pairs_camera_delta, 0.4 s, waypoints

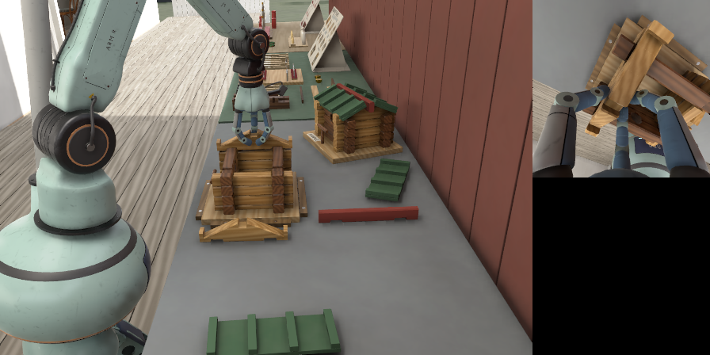R -31 -100 1273, 4 87 50, -1 50 -87, 23, tips 0 -27 147, 11 11 144, -14 10 144. Base. Camera 604, -5 -90 -43

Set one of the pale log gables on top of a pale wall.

position x=+0 y=+5 z=+3 grip=+1 thumb thumb_x=+0 thumb_y=-2 thumb_z=+0 index index_x=+1 index_y=+1 index_z=+0 middle middle_x=-1 middle_y=+1 middle_z=+0 | base forward=+0 left=+0 turn_left=+0.0
